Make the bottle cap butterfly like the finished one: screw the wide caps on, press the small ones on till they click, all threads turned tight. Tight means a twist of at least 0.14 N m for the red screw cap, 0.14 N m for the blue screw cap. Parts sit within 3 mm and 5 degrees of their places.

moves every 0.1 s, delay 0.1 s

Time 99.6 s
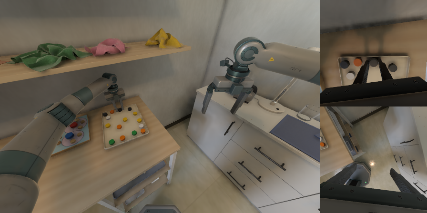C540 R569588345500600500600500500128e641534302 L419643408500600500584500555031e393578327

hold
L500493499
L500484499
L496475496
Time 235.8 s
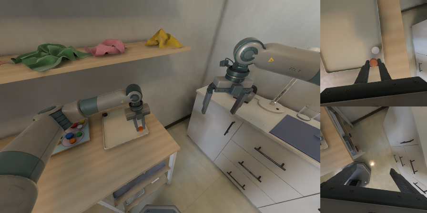C540 R569588345500600500600500500128e641534302 L469636357499600500591500542030e390581325

L439495481
L435498480
L433499479500499500500
L433499479
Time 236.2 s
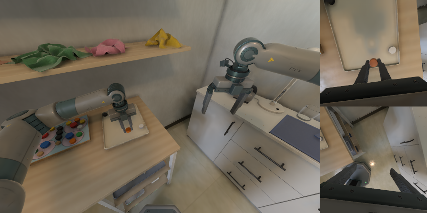C540 R569588345500600500600500500128e641534302 L449632351500600500590500543030e373578314

L433499479
L434499479
L434499479
L434499479499499500500
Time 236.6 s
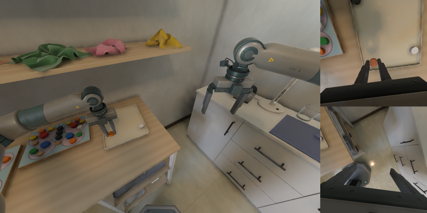C540 R569588345500600500600500500128e641534302 L425632344500600500590500544030e356574296

L433499479
L433499480500499501500
L434499480500499501500
L434499480
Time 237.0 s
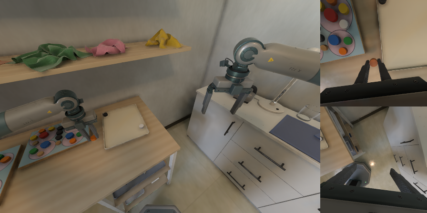C540 R569588345500600500600500500128e641534303 L403632336500600500589500545030e343568276

L434499479500499500500
L434499479
L434499479
L434499479
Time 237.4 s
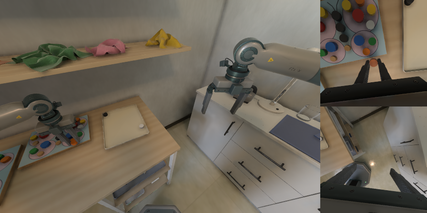C540 R569588346500600500600500500128e642534303 L380632330500600500589500546030e336561256

L434499480500499501500
L437499480
L442499482
L451500484
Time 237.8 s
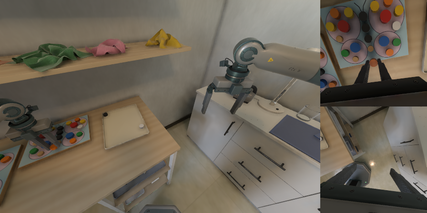C540 R569588346500600500600500500128e642534303 L357632323500600500589500546030e334553241

L463502488
L475503491500499501500e499498491
L486502495e500501496
L494500498e500502500
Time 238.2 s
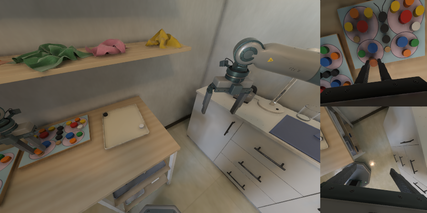C540 R569588346500600500600500500128e642534303 L343633318500600500589500546030e334550235

Le500501501
hold
hold
L501499499
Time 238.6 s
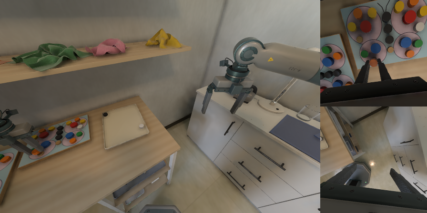C540 R569588346500600500600500500128e642534303 L340633318500600500588500547030e334550234

hold
hold
hold
L502498500
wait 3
L501499499
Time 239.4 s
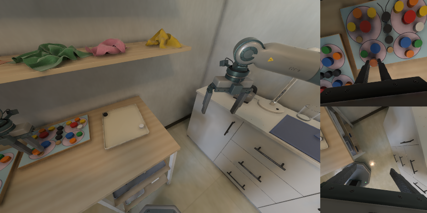C540 R569588346500600500600500500128e642534303 L341633318500600500588500547030e334550234

hold
L501500499
L501504499
L502510499
L501514499
L501515499
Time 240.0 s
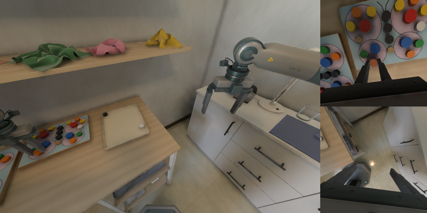C540 R569588346500600500600500500128e641534303 L341636318500600500588500547030e334550235

L500511499
L501506499
L501502499
L501502499500500500510
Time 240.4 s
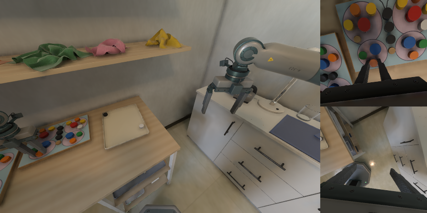C540 R569588346500600500600500500128e641534303 L341639318499600500588501547030e334551236

L501502499500500499506
hold
hold
L501496499
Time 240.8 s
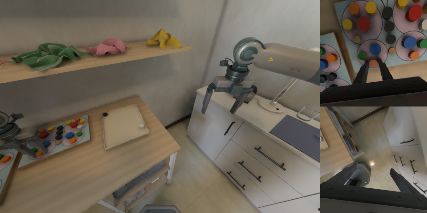C540 R569588346500600500600500500128e642534303 L341640318500600500588500547036e334551236

L501488499
L501480499
L500482499
hold
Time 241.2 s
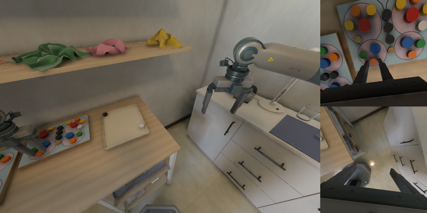C540 R569588346500600500600500500128e642534303 L341637318500600500588500547036e334550235

hold
L501499500
L501499500500500500478
hold
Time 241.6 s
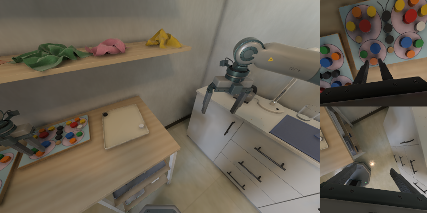C540 R569588346500600500600500500128e642534303 L341635318500600500588500547036e334550235

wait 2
L501499499
L501502499
L501505499
L501513499
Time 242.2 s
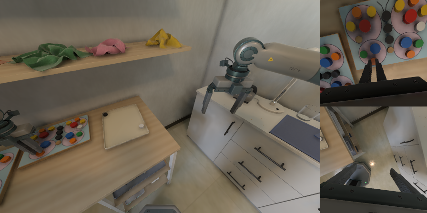C540 R569588346500600500600500500128e642534303 L341635318500600500588500547014e334550235

L501517499
L501515499
hold
hold
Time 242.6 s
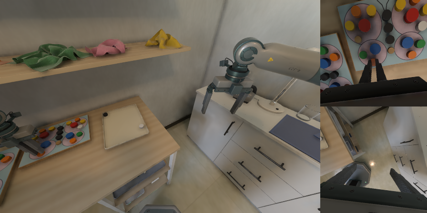C540 R569588346500600500600500500128e641534304 L340637319500600500588500547014e333550236

hold
hold
L501504498
L502495499
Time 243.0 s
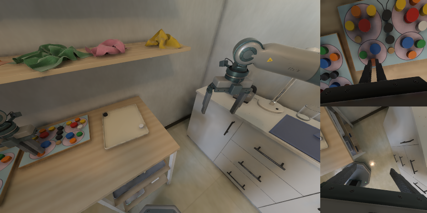C540 R569588346500600500600500500128e641534304 L340637319499600500588500547014e333551236

L509487502500497500500
L519480506500494500500
L533482511501489500500
L545489515500487500526
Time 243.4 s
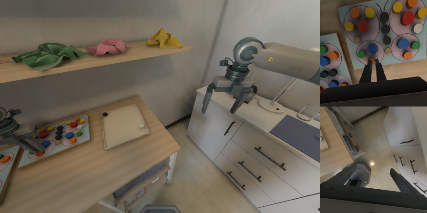C540 R569588346500600500600500500128e642534303 L345633319500600500586500551014e334550236

L555496519500485500500
L561499522500485500500
L564499523500485500500e505521544
L566499524500485500500e508521548
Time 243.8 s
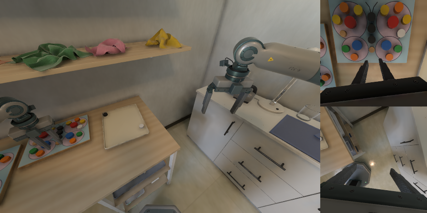C540 R569588346500600500600500500128e641534303 L363632326499600500576501565040e334555245

L566499524500484500500
L566499524500484500500
L565499523500484499500
L565499523500485499500
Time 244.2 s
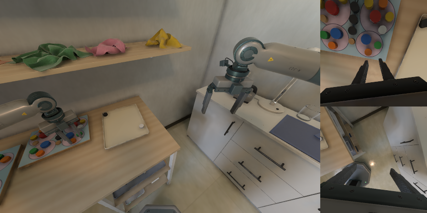C540 R569588346500600500600500500128e641534303 L385632335499600499562501578040e338563262

L565499524501485499500
L566499524501484500500
L565499524500484500500e535517559
L565499524500484500500e538513558
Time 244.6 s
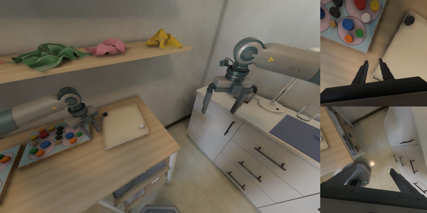C540 R569588345500600500600500500128e641534303 L408632344500600500547500588040e346570282

L565499524500485500500
L565499523501485500500
L565499523501485500500
L565499523501484499500
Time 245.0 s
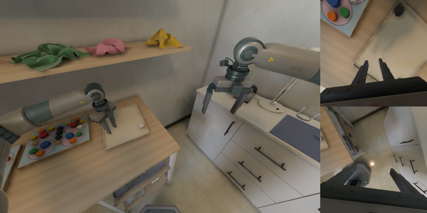C540 R569588345500600500600500500128e641534302 L430632352499600500529501596040e360575301

L565499523500484499500
L564500523500485499500
L560505522500485500500
L553510520501485500500
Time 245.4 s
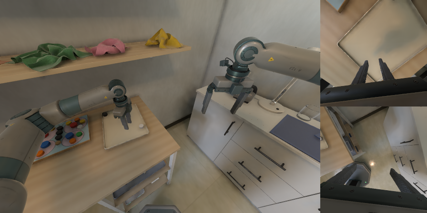C540 R569588345500600500600500500128e641534302 L452632361500600499511501599040e377578317

L542513515501487500500
L530512510501490500500
L518508506501494500500
L509504503
